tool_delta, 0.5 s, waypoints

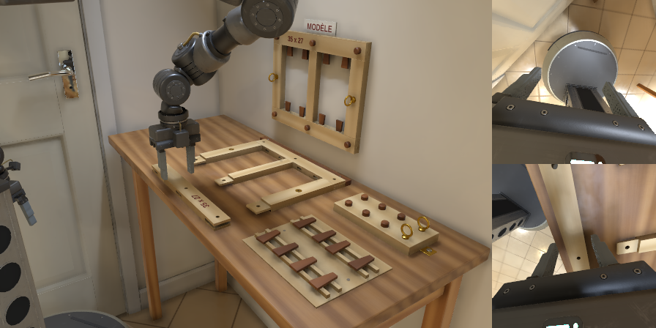R -168 425 915, 0 100 0, 84 0 54, 59. L -667 631 1027, 17 98 5, 93 -15 -35, 110. Base. Camera 1270, 0 41 91, 100 0 0

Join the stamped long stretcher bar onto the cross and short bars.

R498500531500500500500 B500500500
